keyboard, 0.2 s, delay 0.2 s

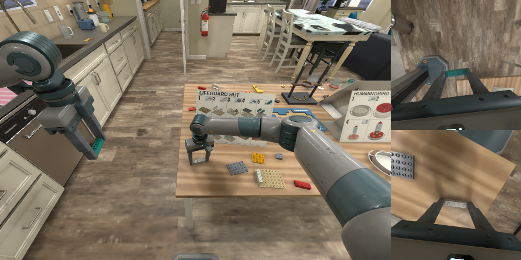R 20 691 462, 0 100 -1, -96 0 -27, 78. L -298 364 295, 0 100 0, -8 0 100, 63. Base. Head 0 45. Camera 711, 0 71 71, 100 0 0

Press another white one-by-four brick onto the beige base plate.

R> x44 L> x10
